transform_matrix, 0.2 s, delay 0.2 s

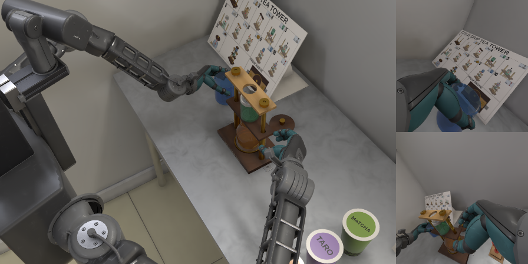R 539 -260 1071, 8 82 -57, 100 -9 1, 40, tips 15 19 124, 23 74 125, 6 74 125, -10 40 66. L 729 97 904, 60 -59 -53, -70 -71 0, 80, tips 15 0 125, 21 -97 126, 4 -94 125, -12 -93 121. Base. Camera -23 -696 2010, 38 50 -78, 73 -68 -8
right matrix: 0.043 0.996 0.077 0.539 0.568 -0.088 0.818 -0.260 0.822 0.008 -0.570 1.071; gripper: 0.040; thumb: 0.015 0.019 0.124; index: 0.023 0.074 0.125; middle: 0.006 0.074 0.125; ring: -0.010 0.040 0.066
left matrix: 0.380 -0.700 0.605 0.729 -0.370 -0.714 -0.594 0.097 0.848 0.002 -0.530 0.904; gripper: 0.080; thumb: 0.015 0.000 0.125; index: 0.021 -0.097 0.126; middle: 0.004 -0.094 0.125; ring: -0.012 -0.093 0.121
base: 0.000 0.000 0.000

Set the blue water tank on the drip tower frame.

right matrix: 0.044 0.996 0.077 0.539 0.568 -0.088 0.818 -0.260 0.822 0.008 -0.570 1.071; middle: 0.007 0.074 0.125; ring: -0.010 0.041 0.066
left matrix: 0.406 -0.636 0.656 0.664 -0.341 -0.772 -0.537 0.087 0.848 -0.006 -0.530 0.959; gripper: 0.066; thumb: 0.015 -0.016 0.126; index: 0.020 -0.093 0.127; middle: 0.004 -0.085 0.125; ring: -0.012 -0.090 0.121
